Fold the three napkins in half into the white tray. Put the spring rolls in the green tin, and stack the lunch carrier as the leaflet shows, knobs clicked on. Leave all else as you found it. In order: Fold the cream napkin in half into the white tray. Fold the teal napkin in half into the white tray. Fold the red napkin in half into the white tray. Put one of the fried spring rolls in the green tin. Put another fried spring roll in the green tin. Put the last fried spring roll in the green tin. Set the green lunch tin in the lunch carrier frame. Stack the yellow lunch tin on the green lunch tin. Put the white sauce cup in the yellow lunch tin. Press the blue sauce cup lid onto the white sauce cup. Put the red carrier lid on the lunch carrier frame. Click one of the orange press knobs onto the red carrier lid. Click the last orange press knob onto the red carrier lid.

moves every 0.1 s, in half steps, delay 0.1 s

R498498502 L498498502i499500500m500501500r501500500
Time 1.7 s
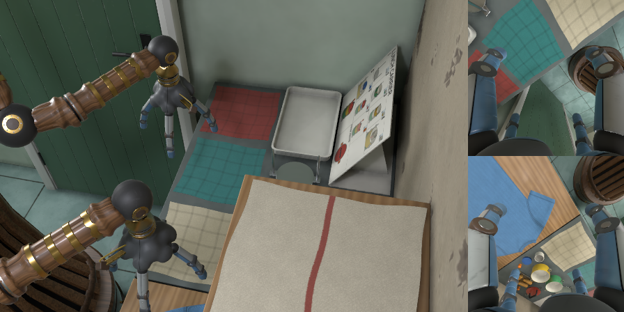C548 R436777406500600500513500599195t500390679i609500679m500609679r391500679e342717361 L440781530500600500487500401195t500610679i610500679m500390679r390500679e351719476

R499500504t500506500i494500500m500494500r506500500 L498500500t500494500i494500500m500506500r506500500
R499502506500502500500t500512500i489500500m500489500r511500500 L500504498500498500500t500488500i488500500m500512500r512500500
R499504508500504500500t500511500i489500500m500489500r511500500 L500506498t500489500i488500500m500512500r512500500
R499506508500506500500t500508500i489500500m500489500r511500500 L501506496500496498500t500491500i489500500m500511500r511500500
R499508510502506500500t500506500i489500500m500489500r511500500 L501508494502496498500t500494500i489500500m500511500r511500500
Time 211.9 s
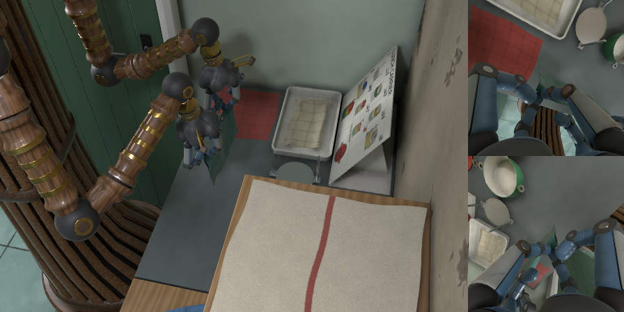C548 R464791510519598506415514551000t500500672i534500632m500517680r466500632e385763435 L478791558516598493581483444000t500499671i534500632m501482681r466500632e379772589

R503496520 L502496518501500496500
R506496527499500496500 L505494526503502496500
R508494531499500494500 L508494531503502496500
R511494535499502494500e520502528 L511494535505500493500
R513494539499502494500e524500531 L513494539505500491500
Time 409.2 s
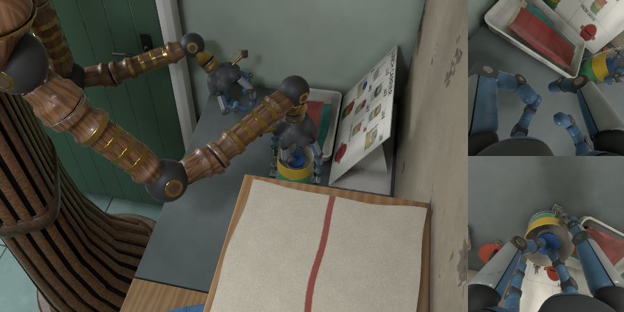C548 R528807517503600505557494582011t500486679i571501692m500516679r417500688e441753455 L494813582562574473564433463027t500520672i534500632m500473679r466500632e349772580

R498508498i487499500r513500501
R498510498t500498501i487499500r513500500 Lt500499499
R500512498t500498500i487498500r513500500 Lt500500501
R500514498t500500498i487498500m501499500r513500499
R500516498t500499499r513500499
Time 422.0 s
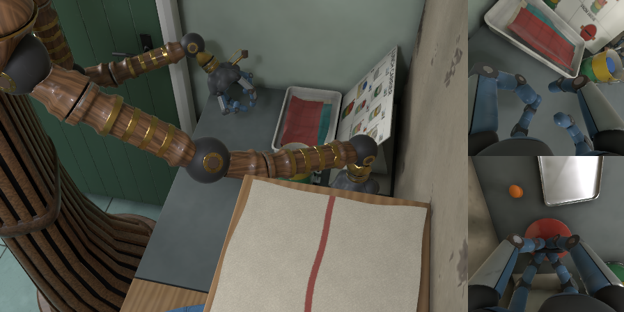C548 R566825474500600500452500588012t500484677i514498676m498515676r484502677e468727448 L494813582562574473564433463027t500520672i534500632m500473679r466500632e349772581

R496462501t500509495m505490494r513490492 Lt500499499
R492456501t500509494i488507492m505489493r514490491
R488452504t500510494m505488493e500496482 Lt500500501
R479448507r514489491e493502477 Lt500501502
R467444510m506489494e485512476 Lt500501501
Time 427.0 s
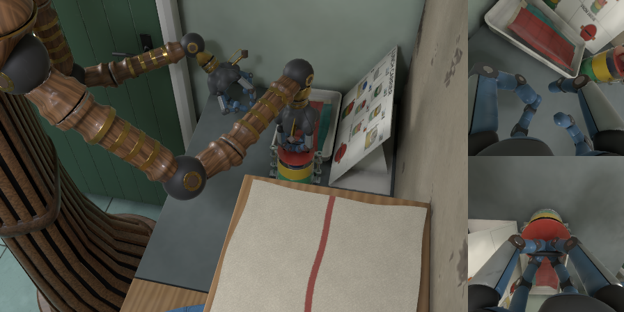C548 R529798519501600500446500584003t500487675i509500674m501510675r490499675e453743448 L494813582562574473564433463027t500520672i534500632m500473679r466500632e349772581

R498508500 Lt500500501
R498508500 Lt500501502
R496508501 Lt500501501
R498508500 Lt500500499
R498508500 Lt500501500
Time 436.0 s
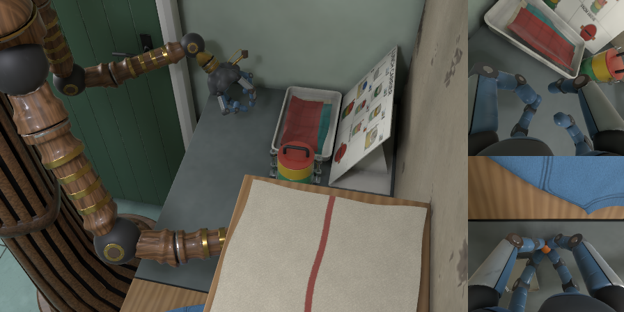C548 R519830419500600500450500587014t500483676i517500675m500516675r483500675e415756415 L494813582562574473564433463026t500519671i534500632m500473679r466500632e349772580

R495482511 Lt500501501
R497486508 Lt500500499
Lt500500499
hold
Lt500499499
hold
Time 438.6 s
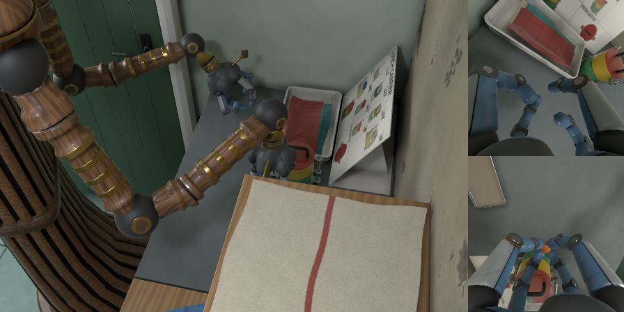C548 R509800487500600500450501587014t500483676i517500675m500516675r483500675e424759434 L494813582562574473564433463027t500520672i534500632m500473679r466500632e349772580

R499484583 Lt500501500
R500484579 Lt500500499
R500488575
R503492568 Lt500499499
R504494558
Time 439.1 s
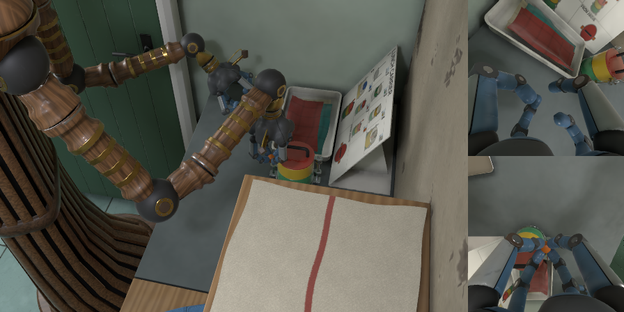C548 R510796510500600499450500586014t500483676i517500675m500516675r483500675e436755442 L494813582562574473564433463027t500520672i534500632m500473679r466500632e349772580

R505500550 Lt500501501
R505508538 Lt500500501
R504512528 Lt500499499
R500512516 Lt500500499
Lt500500499
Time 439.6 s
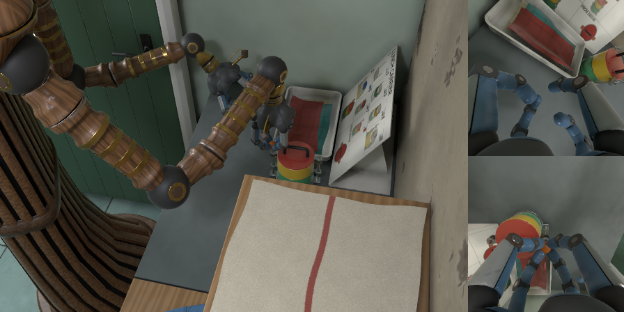C548 R511798523500600500450500587014t500483676i517500675m500516675r483500675e442752449 L494813582562574473564433463027t500520672i534500632m500473679r466500632e349772581

R498500500 Lt500499499
Lt500499500
Lt500500501
Lt500501502
Lt500501501
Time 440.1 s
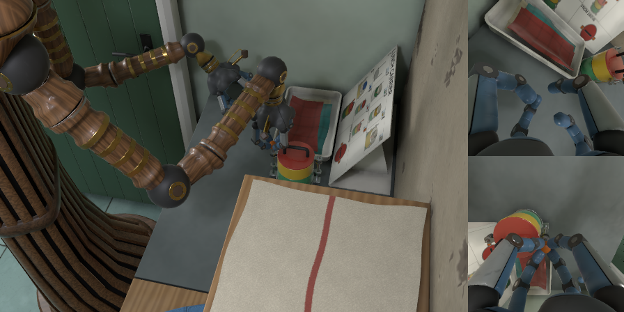C548 R512798524500600500450500586014t500483676i517500675m500516675r483500675e442752449 L494813582562574473564433463026t500519671i534500632m500473679r466500632e349772580

R498498498 Lt500500499
Lt500501500
Lt500500499
Lt500499499
Lt500499499
R498500500 Lt500500501
R498504498 Lt500501502
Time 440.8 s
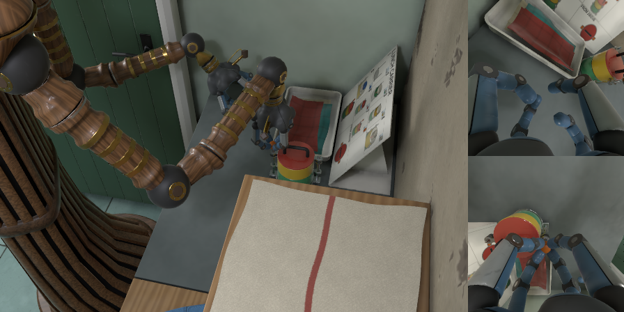C548 R512798524500600500450500586014t500483676i517500675m500516675r483500675e442752449 L494813582562574473564433463026t500519671i534500632m500473679r466500632e349772580

R498508498
R498512498 Lt500500499
R498512500 Lt500501500
R498510500 Lt500500499
R498508500 Lt500499499
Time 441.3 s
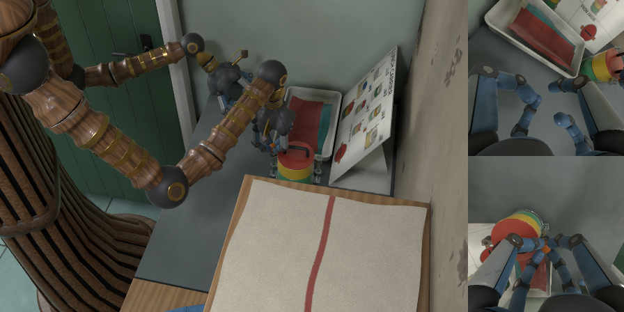C548 R512801523500600500450500586014t500483676i517500675m500516675r483500675e441753449 L494813582562574473564433463027t500520672i534500632m500473679r466500632e349772580

R498508498 Lt500499499
R498508498 Lt500500501
R498506498 Lt500501502
R498506498 Lt500501501
R498506498 Lt500500499
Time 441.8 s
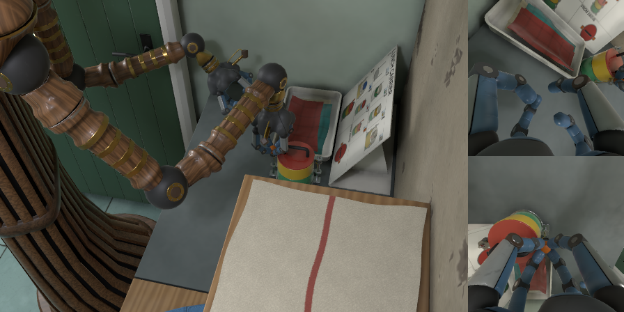C548 R512804524500600500450500586014t500483676i517500675m500516675r483500675e441753449 L494813582562574473564433463027t500520672i534500632m500473679r466500632e349772581

R498506500 Lt500501500
Lt500500499
R498506498 Lt500499499
hold
Lt500500501
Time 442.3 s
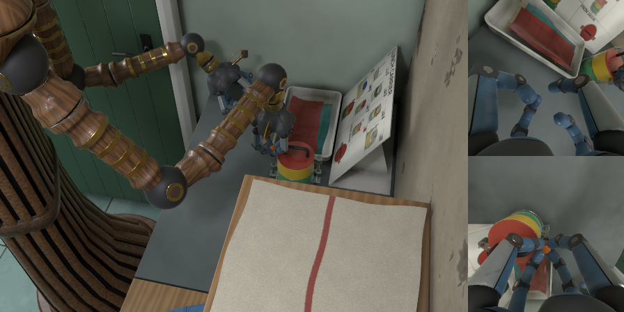C548 R512804523500600500450500586014t500483676i517500675m500516675r484500675e441753449 L494813582562574473564433463027t500519671i534500632m500473679r466500632e349772580

Lt500501502
R498510498 Lt500501501
R498512500 Lt500500499
R498514500 Lt500501500
R498514498 Lt500500499
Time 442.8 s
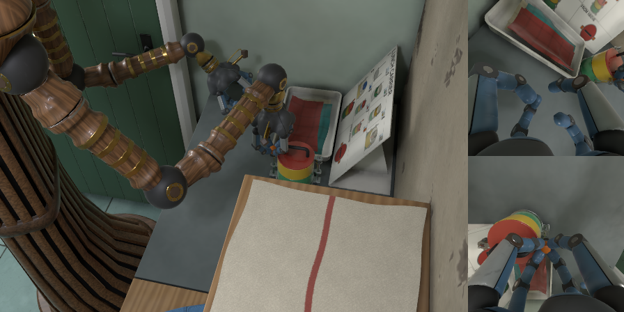C548 R512804524500600500450500586014t500483676i517500675m500516675r484500675e441753449 L494813582562574473564433463027t500520672i534500632m500473679r466500632e349772580

Lt500499499
Rt500513492m500480488r520500488
Lt500500501
Lt500501502
Lt500501501
R498508498 Lt500500499
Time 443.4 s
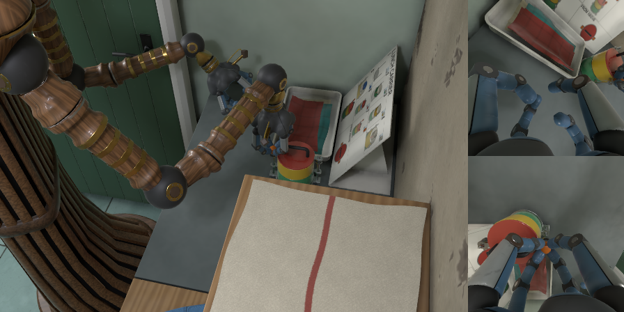C548 R512804524501600500450500586013t500483675i517500675m500516675r484500674e441753449 L494813582562574473564433463027t500520672i534500632m500473679r466500632e349772580

R498506498 Lt500500499
R498502498
R496500499 Lt500499499
R498498498
R498496498 Lt500500501
Lt500501502
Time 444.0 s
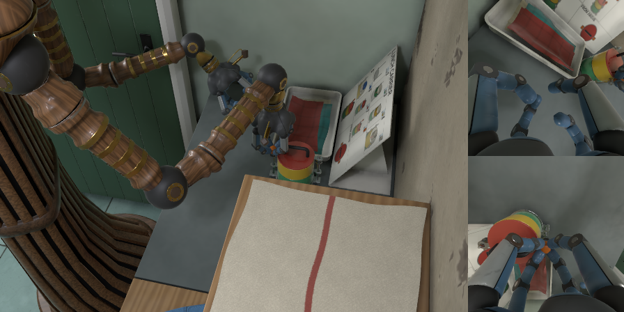C548 R512804524500600500450500586014t500483676i517500675m500516675r484500675e441753449 L494813582562574473564433463026t500519671i534500632m500473679r466500632e349772580

R498494498 Lt500501501
Lt500500499
Lt500500499
hold
Lt500499499
Lt500499500
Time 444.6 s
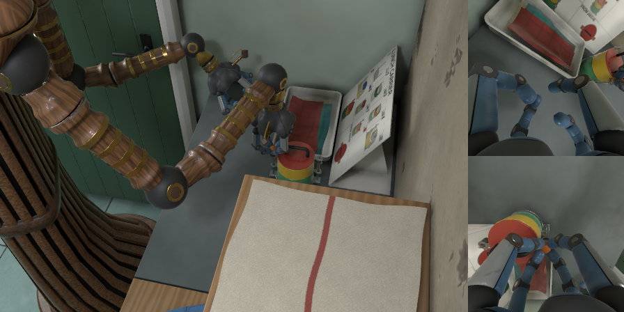C548 R512804523500600500450500586014t500483676i517500675m500516675r483500675e441753449 L494813582562574473564433463027t500520671i534500632m500473679r466500632e349772581

R496498501 Lt500500501
Lt500501502
R498498500 Lt500501501
Lt500500499
Lt500501500
Lt500500499
Rt500509495i485500492m500486492r515500492 Lt500499499
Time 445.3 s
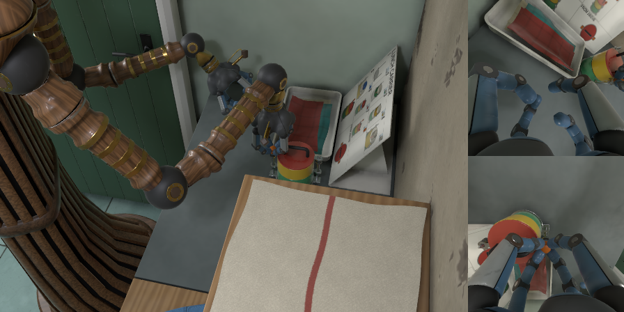C548 R512804523500600500450500586014t500483676i517500675m500516675r484500675e441753449 L494813582562574473564433463027t500520672i534500632m500473679r466500632e349772580

Rt500503499i496500498m500496498r504500498
Rt500499500i501500500m500501500r499500500 Lt500500501
Rm500501500r499500500 Lt500501502
Rt500499499i501500499m500501499r499500499 Lt500501501
hold
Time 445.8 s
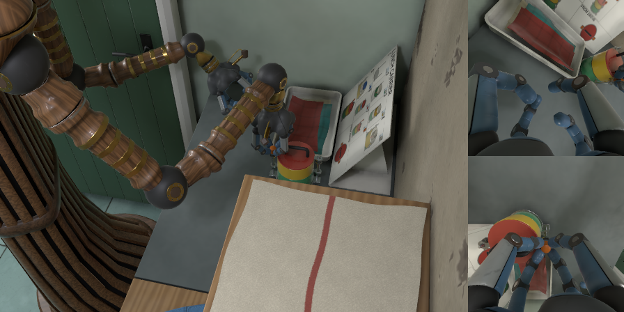C548 R512804523500600500450500586018t500481676i519500675m500519675r481500675e441753449 L494813582562574473564433463027t500520672i534500632m500473679r466500632e349772580

Lt500501500
Lt500500499
Ri499500500
Lt500499499
hold
R498496500 Lt500501501
R498484500 Lt500500501
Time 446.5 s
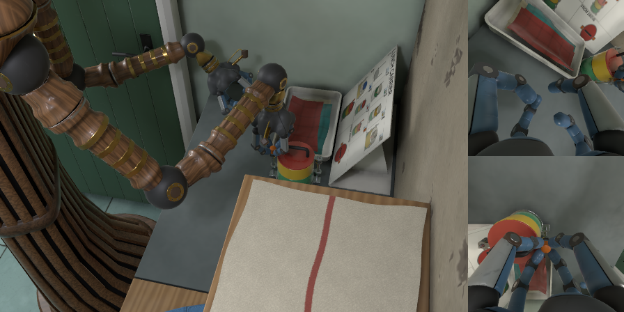C548 R512804523500600500450500586019t500480676i519500675m500519675r481500675e441753449 L494813582562574473564433463027t500520671i534500632m500473679r466500632e349772580

R498470498 Lt500499499
R497458496 Lt500500499
R499452490t500498501i502500501m500503502r497500502 Lt500500499
R501456476t500496502i504500502m500505503r495500503 Lt500499499
R504466457t500495502i505500503m500505503r495500503 Lt500499500
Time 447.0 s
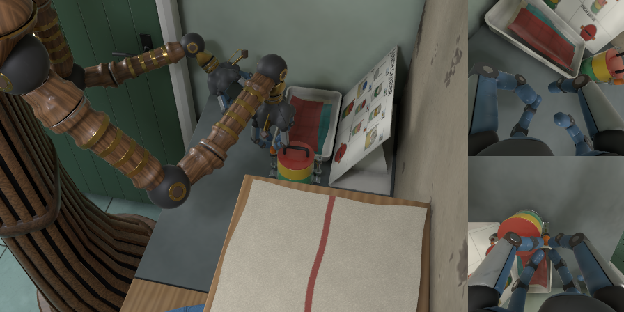C548 R512794522501600500450500586021t500480676i520500676m500520676r480500676e442752449 L494813582562574473564433463027t500520671i534500632m500473679r466500632e349772581

R510478440t500496502i505500502m500504502r496500502 Lt500500501
R519488427e499494462 Lt500501502
R527492416i502500501r498500501 Lt500501501
R534494409m500501501 Lt500500499
R541498412 Lt500501500
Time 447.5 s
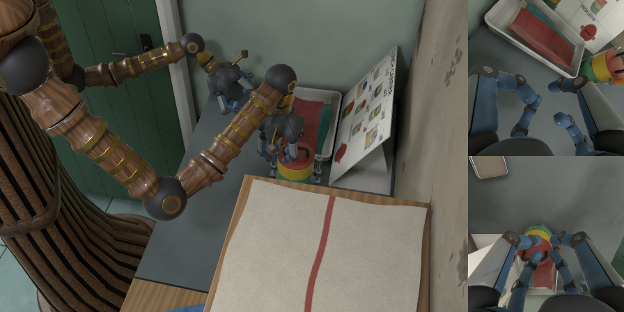C548 R517790503500600501450500586030t500475679i525500678m500525678r475500678e441751440 L494813582562574473564433463027t500520672i534500632m500473679r466500632e349772581

R548500417 Lt500500499
R554502422 Lt500499499
R558506424 Lt500499499
R565510425 Lt500500501
R569514426 Lt500501502
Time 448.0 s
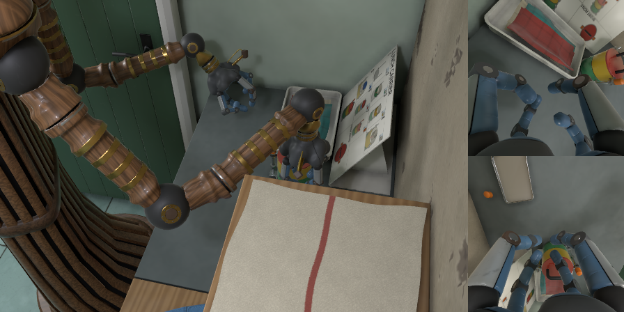C548 R532791480500600500450499586031t500475679i526500679m500525679r475500679e444747430 L494813582562574473564433463026t500519671i534500632m500473679r466500632e349772580

R569516428
R568518433 Lt500500499
R565518439 Lt500501500
R561518443 Lt500500499
R556520448 Lt500499499
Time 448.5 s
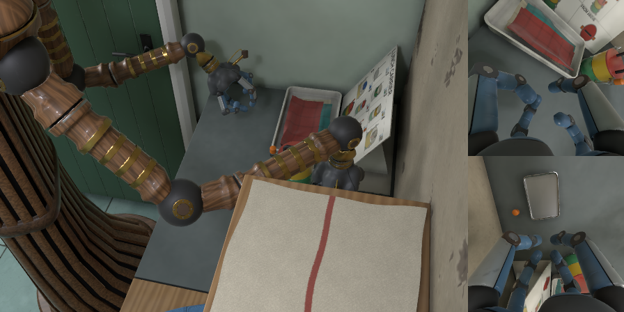C548 R552797461499600500450499586031t500475679i526500679m500525679r475500679e453737426 L494813582562574473564433463027t500520672i534500632m500473679r466500632e349772581

R550524453 Lt500499499
R545528460 Lt500500501
R542530466 Lt500501502
R537528471 Lt500501501
R529526478 Lt500500499
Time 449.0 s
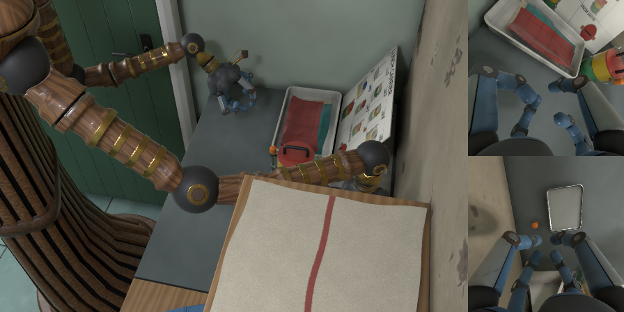C548 R566805449499600501450499586031t500475679i526500679m500525679r475500679e463727428 L494813582562574473564433463027t500520672i534500632m500473679r466500632e349772581

R524522483 Lt500501500
R517516488 Lt500500499
R507506495 Lt500499499
hold
Lt500500501
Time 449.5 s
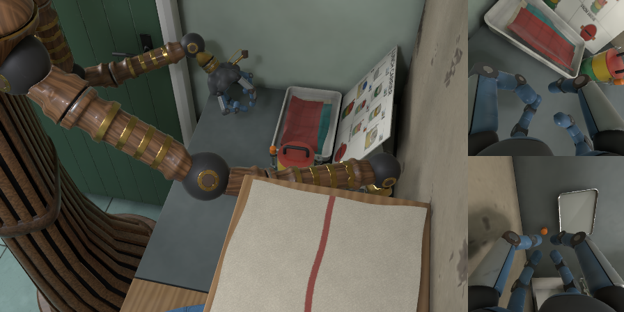C548 R571810445500600500450499586031t500475679i526500679m500525679r475500679e469722432 L494813582562574473564433463027t500519671i534500632m500473679r466500632e349772581

Lt500501502
R496498501 Lt500501501
Lt500500499
Lt500501500
R494496503 Lt500500499
Lt500499499
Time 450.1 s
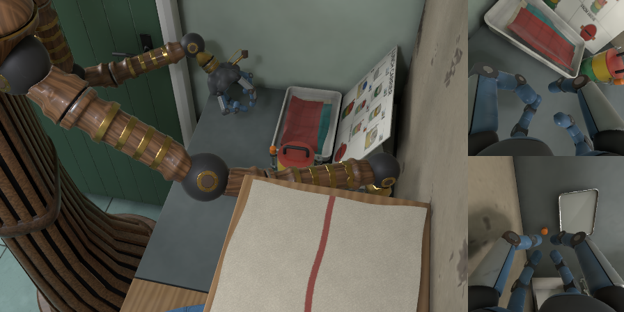C548 R571810445500600500450500586031t500475679i526500679m500525679r475500679e468722432 L494813582562574473564433463027t500520672i534500632m500473679r466500632e349772581

hold
Lt500500501
Lt500501502
R498500502 Lt500501501
R498506502e511496505 L498496500t500500499e508510499
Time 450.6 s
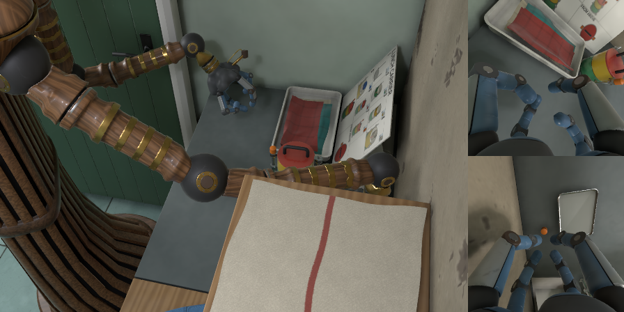C548 R571810445500600500450500586031t500475679i526500679m500525679r475500679e468722431 L494813582562574473564433463027t500520672i534500632m500473679r466500632e349772581

R496514501e508508503 Lt500500499e510520497
R496522501e507520505 Le512528496
R496528503e507526507 Lt500499499e514532496
R496532503e507530507 Le514536496
R496532501e507530507 Lt500500501e516536498
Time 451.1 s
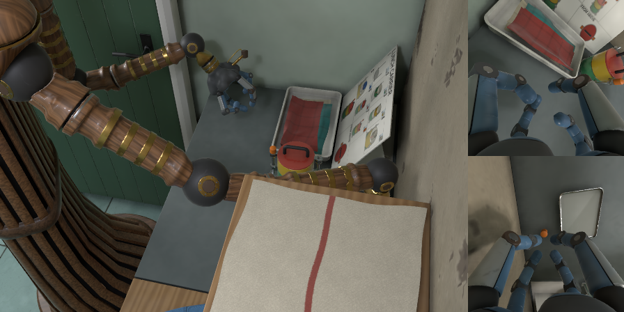C548 R571816445500600500450500586031t500475679i526500679m500525679r475500679e468727431 L494812582562574473564433463027t500520671i534500632m500473679r466500632e349777580

R496530501e507528507 L498498502t500501502e516534498
R496524501e507524509 Lt500501501e516530496
R496518501e507518509 L498500502t500500499e514524496
R496512503e507510509 Lt500500499e512516496
hold
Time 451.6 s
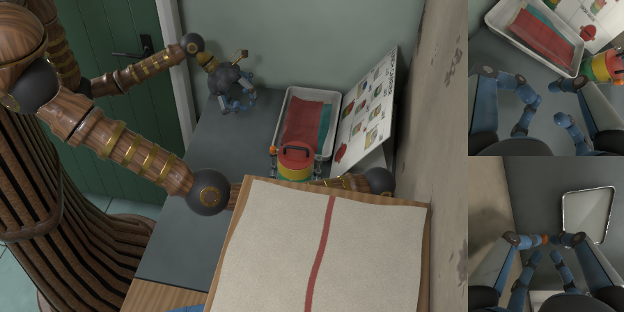C548 R571824445500600500450500586031t500475679i526500679m500525679r475500679e468736431 L494812582562574473564433463027t500520672i534500632m500473679r466500632e351786580

Lt500499499
Lt500499500
Lt500500501
Lt500501502
R498498500 Lt500501501
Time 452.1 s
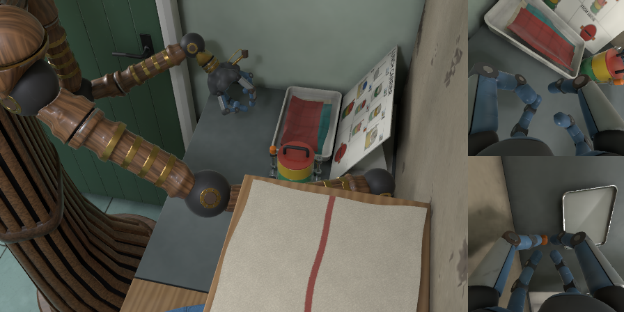C548 R571825445500600500450500586031t500475679i526500679m500525679r475500679e468737431 L494813582562574473564433463026t500519671i534500632m500473679r466500632e352787580

R500502500 Lt500500499
R502506498 Lt500501500
R502510498 Lt500500499
R502514498 Lt500499499
R500518500
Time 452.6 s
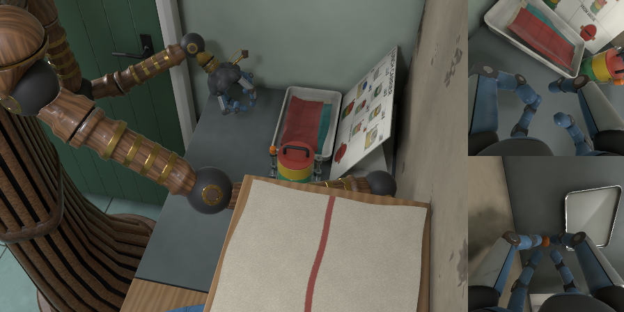C548 R572827444500600500450500587031t500475679i526500679m500525679r475500679e470735433 L494813582562574473564433463027t500520672i534500632m500473679r466500632e352787580

R498516500 Lt500500501
R496514501 Lt500501502
R496510501 Lt500501501
R496504503
Lt500501500
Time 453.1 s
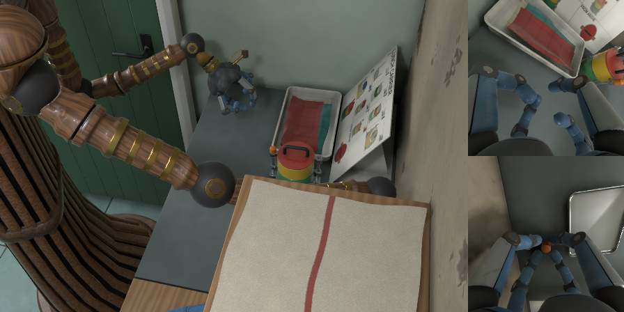C548 R572832444500600500450500586031t500475679i526500679m500525679r475500679e471734436 L494813582562574473564433463027t500520673i534500632m500473679r466500632e352787580

Lt500500499
Rm499501500
Rt500502500i497500500m499497500r502500500 Lt500499499
Rt500505500i495500500m499495500r505500500
Ri495500500 Lt500501501
Rt500505500i495500500m500494500r505500500 Lt500500501
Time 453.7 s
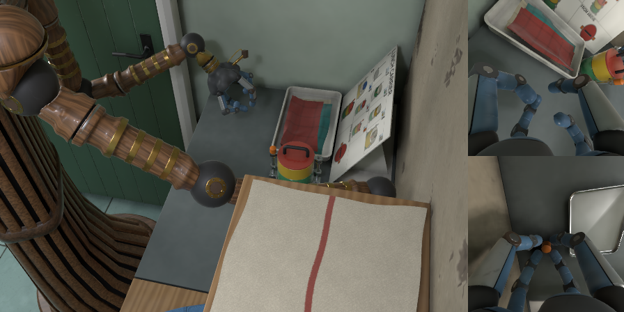C548 R572832444500600500450500586027t500477679i524500679m500523679r476500679e471734436 L494813582562574473564433463027t500520671i534500632m500473679r466500632e352787580

Rt500505500i495500500m500494500r505500500 Lt500499499
Rt500505500i495500500m500494500r505500500 Lt500500499
Rt500503500i494500500m500493499r505500500 Lt500500499
Rt500504498i494500497m500492496r506500497 Lt500499499
R496500499498500500500t500511493i483500489m500481489r516500490 Lt500499500
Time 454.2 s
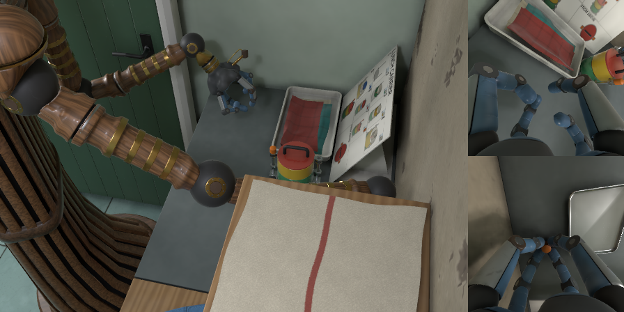C548 R572832445500600500450500586017t500482680i518500680m500519681r482500680e471734436 L494813582562574473564433463027t500520671i534500632m500473679r466500632e352787580

Rt500518488i473500481m500472481r526500482 Lt500500501
Rt500520488i471500481m500470480r528501481 Lt500501502
Rt500519488i473500482 Lt500501501
Rm501472481 Lt500500499
Lt500501500
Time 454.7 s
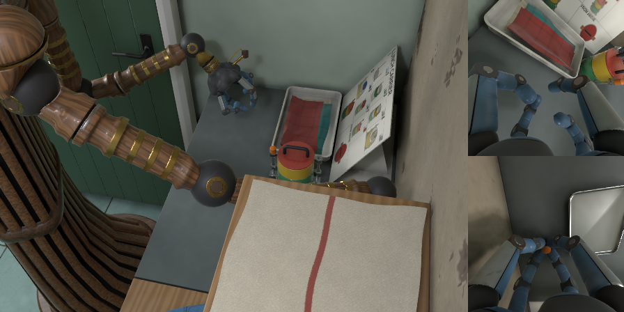C548 R572832444500600500450500586013t500484678i516500678m500516679r484500678e471734436 L494813582561574473564433463027t500520672i534500632m500473679r466500632e352787580

Lt500500499
Lt500499499
Lt500499499
R496496503 Lt500500501
Lt500501502
hold
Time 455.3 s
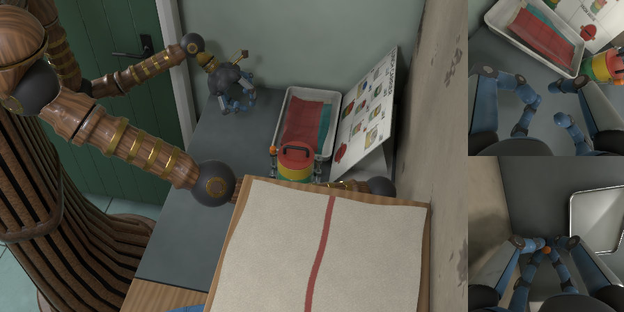C548 R572832444500600500450500586013t500484678i516500678m500516679r484500678e471734436 L494813582562574473564433463027t500519671i534500632m500473679r466500632e352787580

Lt500500499
Lt500501500
Lt500500499
R496488503 Lt500499499
R494474503i473499483 Lt500499499
R492462503 Lt500500501
R491454505 Lt500501502
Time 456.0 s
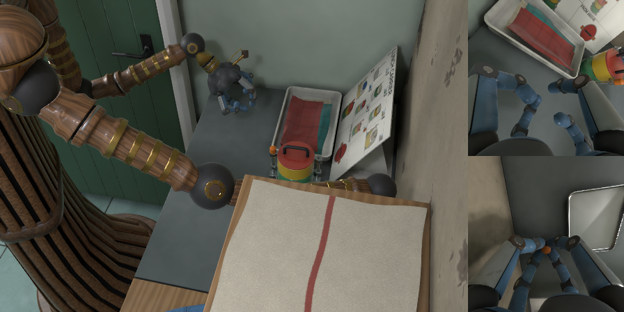C548 R572829444500600499450500586013t500484678i516500678m500516679r484500678e471735435 L494813582561574473564433463026t500519671i534500632m500473679r466500632e352787580

R489446511 Lt500501501
R486440520 Lt500500499
R480436533 Lt500501500
R472434548 Lt500500499
R467436559 Lt500499499
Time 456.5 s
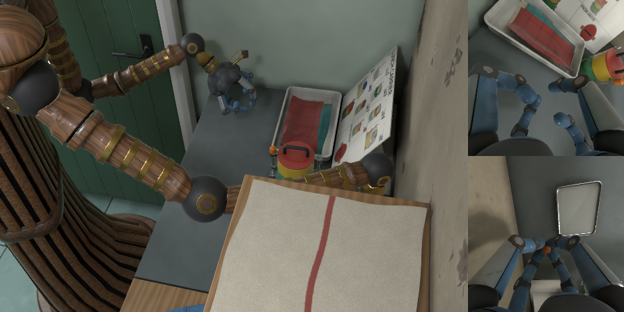C548 R569813450501600499450501587013t500484678i516500678m500516679r484500678e466738429 L494813582561574473564433463028t500520672i534500632m500473679r466500632e352787580

R465442567e498504502
R463450573 Lt500500501
R462456578 Lt500501502
R460462582 Lt500501501
R459468586 Lt500500499
